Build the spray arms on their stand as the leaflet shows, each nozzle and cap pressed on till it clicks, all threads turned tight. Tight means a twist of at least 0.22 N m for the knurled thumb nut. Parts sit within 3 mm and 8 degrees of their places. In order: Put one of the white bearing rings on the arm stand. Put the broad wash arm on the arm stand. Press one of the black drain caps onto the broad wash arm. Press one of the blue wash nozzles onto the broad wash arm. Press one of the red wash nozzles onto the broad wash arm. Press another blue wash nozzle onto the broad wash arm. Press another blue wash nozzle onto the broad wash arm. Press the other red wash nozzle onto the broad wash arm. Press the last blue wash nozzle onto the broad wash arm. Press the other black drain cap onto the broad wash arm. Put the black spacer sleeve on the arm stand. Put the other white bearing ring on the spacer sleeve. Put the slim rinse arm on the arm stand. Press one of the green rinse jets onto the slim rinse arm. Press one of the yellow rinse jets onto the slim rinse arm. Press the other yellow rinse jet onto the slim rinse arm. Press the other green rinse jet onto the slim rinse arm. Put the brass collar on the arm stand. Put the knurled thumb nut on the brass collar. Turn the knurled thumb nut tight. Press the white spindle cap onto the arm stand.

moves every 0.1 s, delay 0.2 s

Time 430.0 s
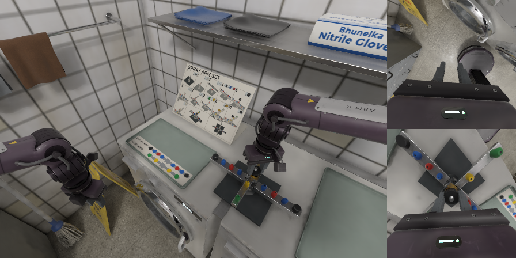C543 R555635340500600500400500494033e603543288 L417652318501600499599499484030e375552266

hold
hold
hold
R500500499500500500512
R500500499500497500500e495496503
R500500499500478500500e494485502
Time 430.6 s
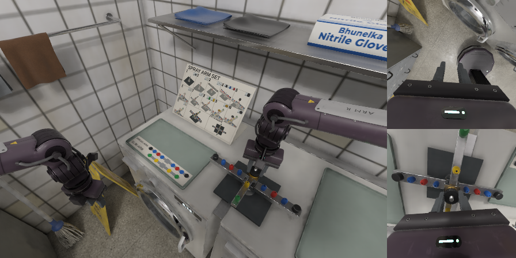C543 R555636340500600500409500541033e603545288 L417652318501600499599499484030e375552266

R500500499500458500500
R500500499500450500500e494488502
R501499499500449500500
R502499499500449500500
R502499499500449500500
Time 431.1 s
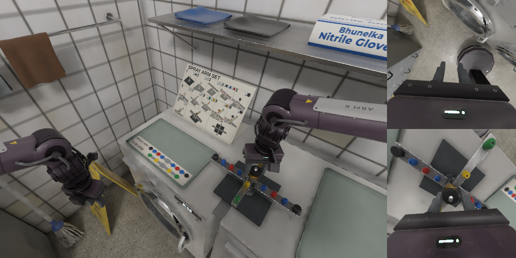C543 R555636340500600500400500490045e601539288 L417652318501600499599499484030e375552266

R501499499500449500500
R501499499500449500500
R500499499501449500500
R501500498501449500500
R501500498500449500500e496497502
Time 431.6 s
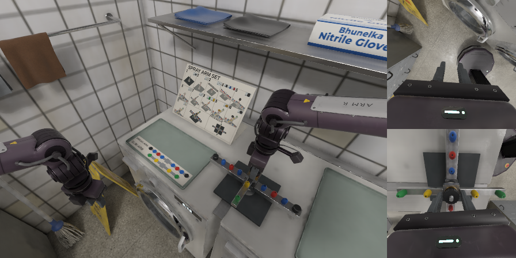C543 R555636340500600499452499412045e599535288 L417652318501600499599499484030e375552266

R501499499500449500500
R501499499500449500500e498502502
R501500499500449500500
R501500499500449500500e497500502
R501499499500449500500e499502501
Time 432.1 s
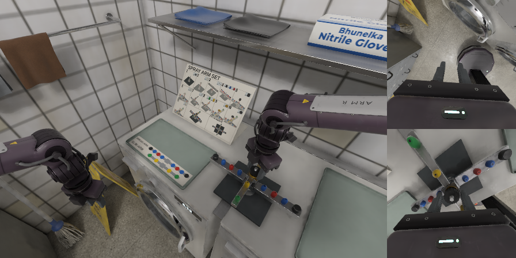C543 R555636340500600500546500411045e598533288 L417652318501600499599499484030e375552266

R501499498500449500500
R501500498500449500500e499501501
R500499499501449500500
R501499499500449501500e500503501
R501499499500449500500
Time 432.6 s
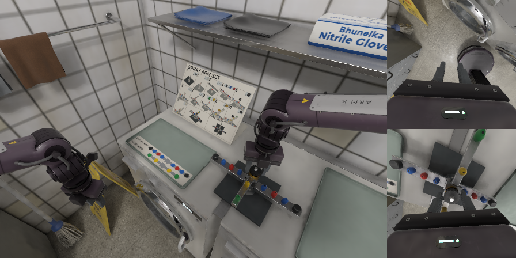C543 R555636340501600500599499489045e598532288 L417651318501600499599499484030e375552266

R501500499500449500500e499503502
R501499499500449500500
R501500499500449500500e500503501
R501500498500448500500
R501500498500449500500e500503501
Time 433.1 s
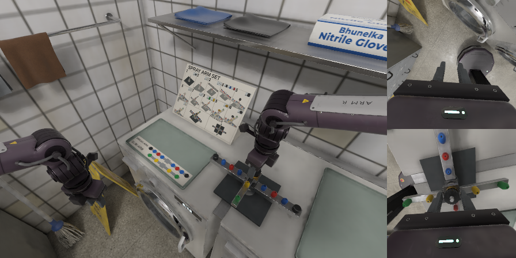C543 R555636340500600500565500576045e598532288 L417652318501600499599499484030e375552266

R501499499500449500500
R501499499500453500500
R500499499500470500500
hold
hold
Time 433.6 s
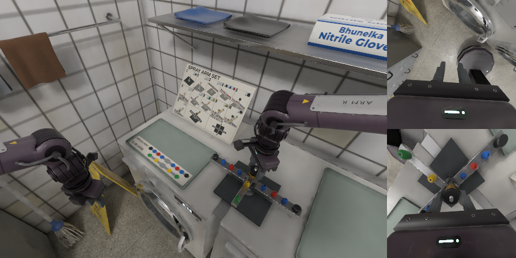C543 R555636340500600500475500597045e597531288 L417652318501600499599499484030e375552266

R501499499500500501460
R501500499500500500460
R501500499500500500460
hold
R501499499500501500464
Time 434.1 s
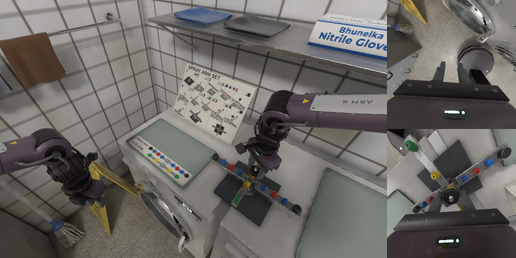C543 R555636340500600500466500594045e597531288 L417652318501600499599499484030e375552266

hold
R501499499501504500500
R501499499501521500500
R501499499500541500500
R501499499500550500500
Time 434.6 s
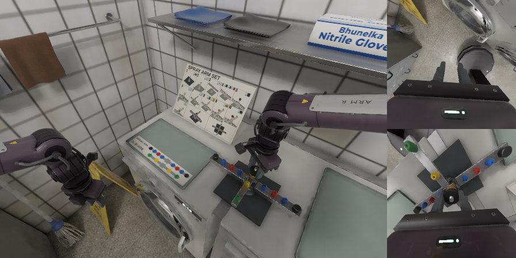C543 R555636340500600500469500595034e597531288 L417652318501600499599499484030e375552266

R501499499501551500500
R501499499501551500500
R501499499501551500500e502509501
R501499498501551500500
R501499498501551500500
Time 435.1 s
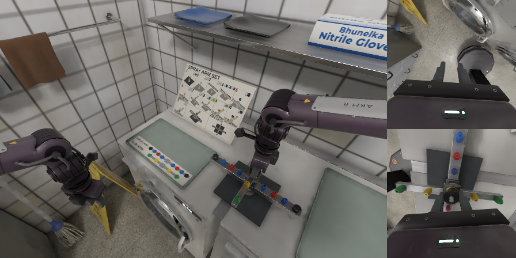C543 R555636340500600500554500584034e600537288 L417652318501600499599499484030e375552266

R501499498500551500500
R500499498500551500500e498502502
R500499498500551500500e497498502
R500499498500551500500e497499502
R500499498500552500500e497499502
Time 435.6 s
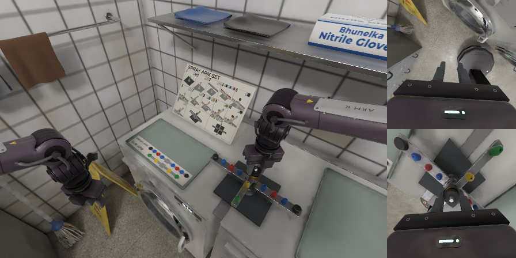C543 R555636340500600500600500503034e602541288 L417652318501600499599499484030e375552266

R500499498500551500500
R500499498500551500500e497500502
R500499498500551500500
R499499498500551500500e497499502
R499499498500552500500e497498502
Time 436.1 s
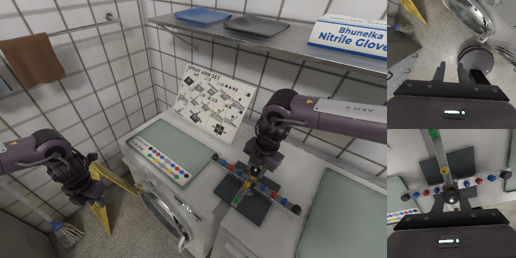C543 R555636340500600500558500418034e601541288 L417652318501600499599499484030e375552266

R499499499500552500500e498502502
R499499499500552500500e497499502
R499499499500551500500
R499499499500552500500e499500501
R499499499500553500500e499500501
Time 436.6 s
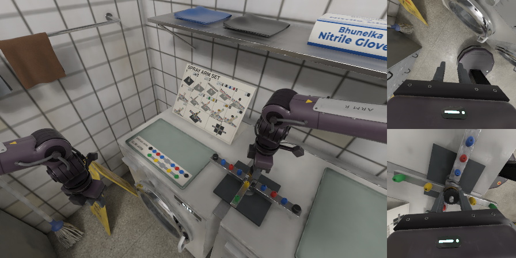C543 R555636340500600500465500406034e601540288 L417652318501600499599499484030e374552266

R500499499500489500500e498503502
hold
hold
hold
hold
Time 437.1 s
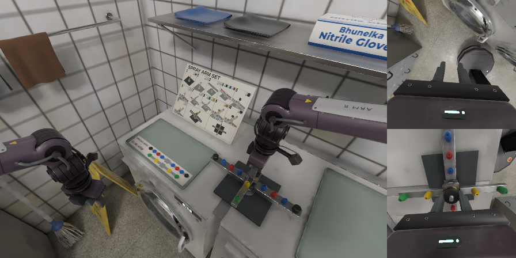C543 R555636340501600500439500421034e601541288 L417652318501600499599499484030e375552266

R501500498500507501500
R501500498500515501500
R502499497500522500500e499496500
R501499497500527500500
R501499498500529500500e499501501
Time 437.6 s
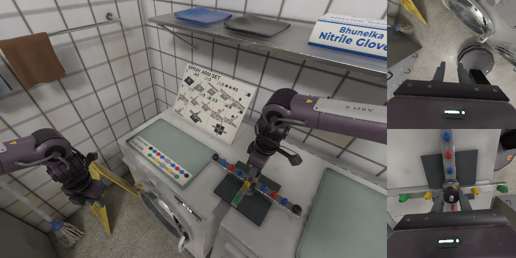C543 R555636340500600500432500427034e602542288 L417652318501600499599499484030e375552266

R501499498500530500500
R501499498500530500500e497499502
R501499498500531500500e496495502
R500499498500532500500
R500499499500531500516
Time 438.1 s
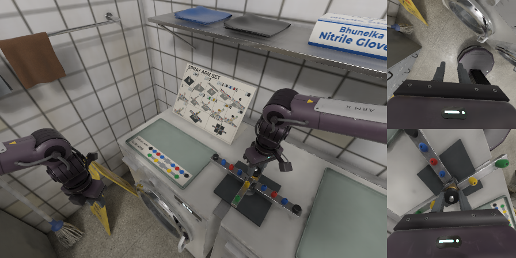C543 R555636340500600500405500469033e602541287 L417652318501600499599499484030e375552266

R501499499500520500500
R501499499
hold
R501499499500502501500
hold
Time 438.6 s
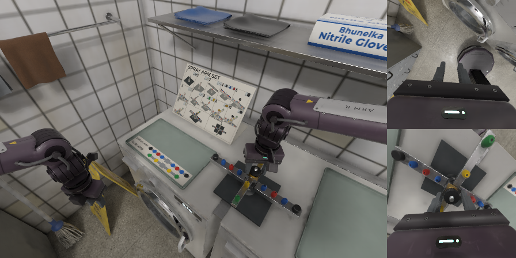C543 R555636340500600500400500506049e602542288 L417652318501600499599499484030e375552266

R501500499
hold
hold
R501488498500499499500
R502476497500497499500e499483497
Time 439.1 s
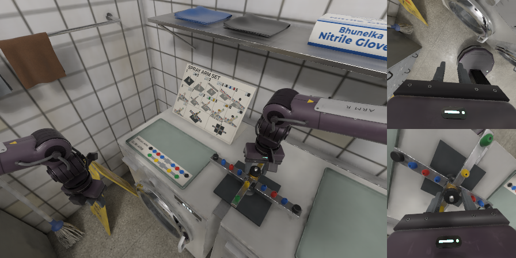C543 R555636340500600500400500508049e602542288 L417652318501600499599499484030e375552266

R507468492501496500500e502473491
R513468484500496500484e509473484
R522478474500496500500e519484477
R530492467500496500500e527496471
R535505463500496500500e530504467
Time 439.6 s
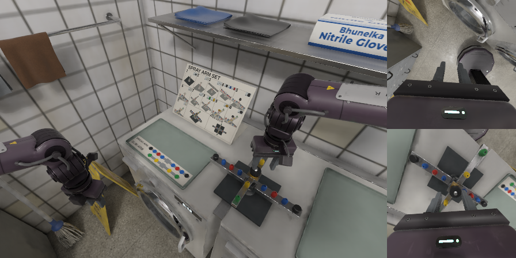C543 R559622335500600501400500502049e605532283 L417652318501600499599499484030e375552266

R536512462499496500500
R535517463499496500500
R535520464500496500500
R536520465500496500500
R538518467500496500500
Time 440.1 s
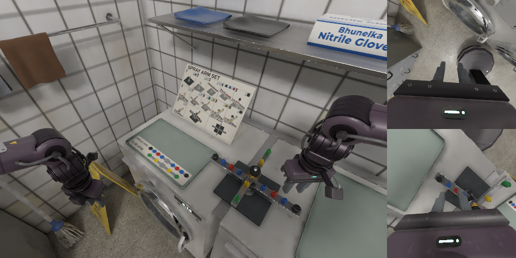C543 R578628316500600500400500494033e621535264 L417652318501600499599499484030e375552266

R541517469500496500500
R543517471500496500500
R544515474500496499500
R545514476500495499500
R547513478500495500500
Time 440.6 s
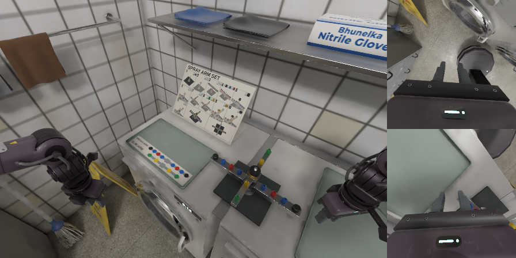C543 R600638300500600501401500487033e631548238 L417652318501600499599499484030e374552267

R548511479499496500500
R549510482500496499500e498506478
R550510484500496499500e498501484 Le502496503
R550509484500496499500e499501489
R550508484500496499500e499501491
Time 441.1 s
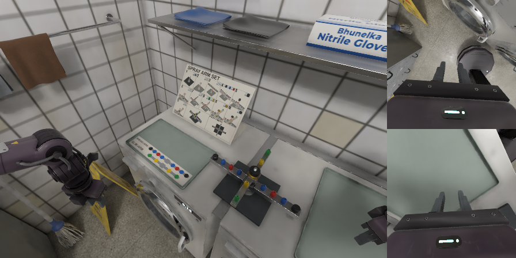C543 R626645289500600501402500478033e631558219 L417652318501600499599499484030e374552267

R549508485500496499500
R549508485500496500500
R550508486500495500500
R550509486500495499500
R549509485500496499500
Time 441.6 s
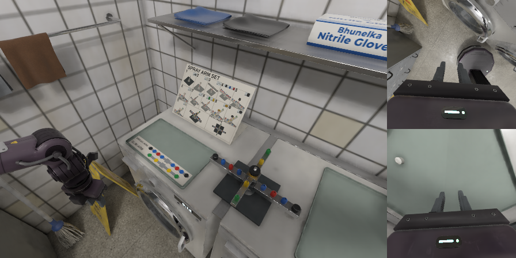C543 R654650281499600500404499471033e631557215 L417652318501600499599499484030e374551267

R549508484501496499500
R549508485501496499500
R547508485500496499500
R538506489500497499500
R526503492500497499500
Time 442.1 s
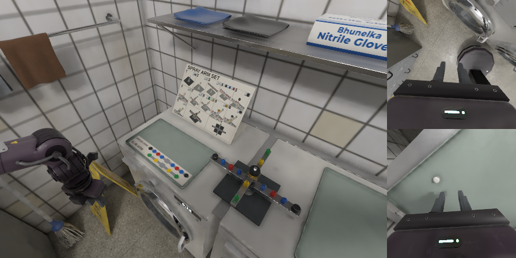C543 R682655273499600501407500463033e632555225 L417652318501600499599499484030e374551267

R513501495
R503499498
hold
hold
hold
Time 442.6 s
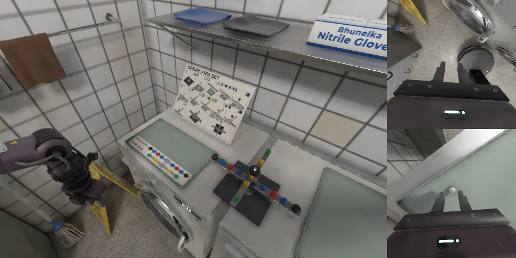C543 R692657270500600501409500459033e631557236 L417652318501600499599499484030e374551267

hold
R498499500
hold
R498498499
hold
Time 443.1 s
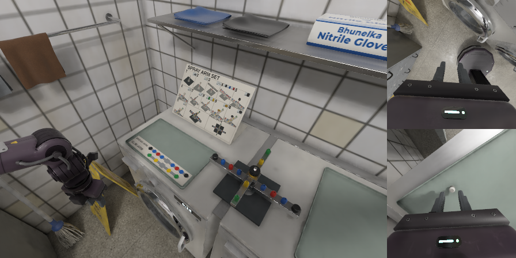C543 R692657270500600501409500459033e631557236 L417652318501600499599499484030e374551267

hold
hold
R498508499
R497516499
R498518500
R499517500500500500500
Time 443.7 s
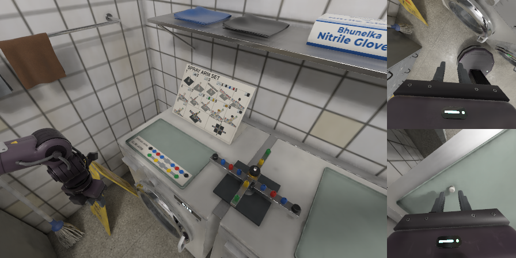C543 R692658270500600501409500460033e631557236 L417652318501600499599499484030e374551267

R499512499
R499506499
R499502499
hold
hold
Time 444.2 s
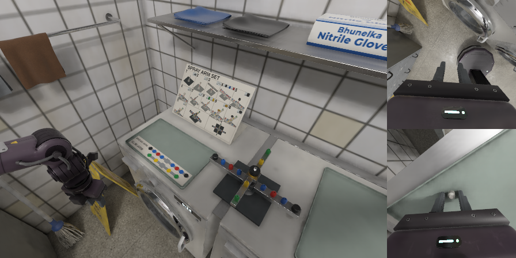C543 R691667270500600500409500460033e630561240 L417652318501600499599499484030e374551267

R499498499500500500467
hold
hold
hold
hold
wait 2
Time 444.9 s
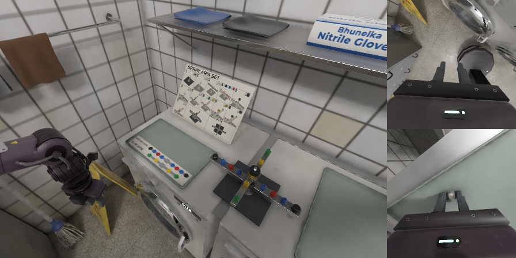C543 R691667270500600500409500460019e630561240 L417652318501600499599499484030e374551267

hold
R499498499
R496491500
R491483501
R476479503
R460480506
R451481509
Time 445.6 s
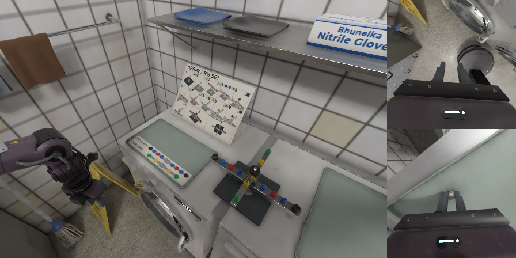C543 R690664271500600500409500460017e631559237 L417652318500600499599499484030e374551267

R447482510
R446485511
R446486512
R447487514
R448487515
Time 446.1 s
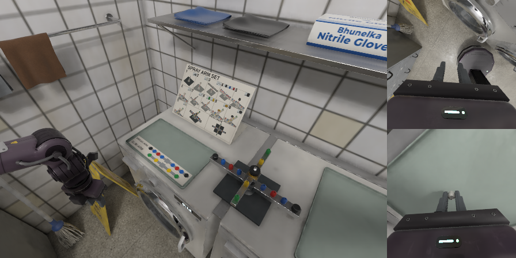C543 R665654276501600501409501459017e631555217 L417652318501600499599499484030e374551267

R448486517
R449486520
R450486523
R452486524
R453486526
